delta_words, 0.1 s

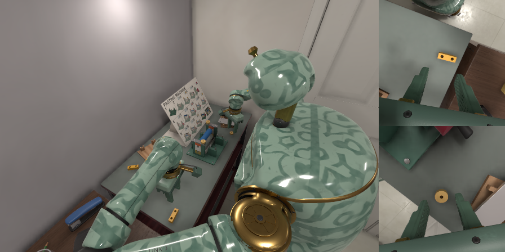R 238 670 838, 0 100 0, -46 0 89, 44. L -73 562 350, 0 100 0, -40 0 -92, 44. Base. Camera 1514, -2 61 79, 100 3 0

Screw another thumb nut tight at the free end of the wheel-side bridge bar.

R down 5 cw 5 L right 0 B500500500
